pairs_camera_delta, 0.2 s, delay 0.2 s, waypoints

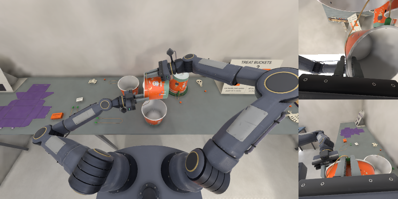R -12 -134 581, -94 20 27, 0 -81 58, 11. L -17 -13 614, 97 -18 17, -25 -80 55, 16. Base. Head 0 54. Camera 777, 0 -58 -81

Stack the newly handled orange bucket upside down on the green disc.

R: position x=+0 y=-1 z=+0 rotation rx=+0.5 ry=+0.4 rz=-0.3 grip=-11 | L: position x=+1 y=+1 z=+0 rotation rx=-0.1 ry=-0.2 rz=+0.0 grip=+19 | base forward=+0 left=+0 turn_left=+0.0 | head pan=+0.1 tilt=+0.0
